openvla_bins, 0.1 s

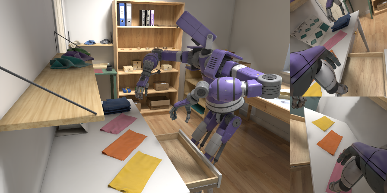R -12 -2 1428, -2 94 33, -44 29 -85, 58, tips 15 10 124, 21 83 125, 4 83 125, -13 84 122. L 199 123 1148, -2 94 34, 82 21 -53, 55, tips 15 -12 125, 21 -82 125, 4 -82 125, -13 -82 122. Base. Camera 1460, 2 -94 -33

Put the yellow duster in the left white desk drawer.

128 128 128 128 128 128 154 128 128 128 128 128 128 128 128 128 128 128 128 128 128 128 128 128 128 145 128 128 128 128 128 128 128 128 128 128 128 128 128 135 128
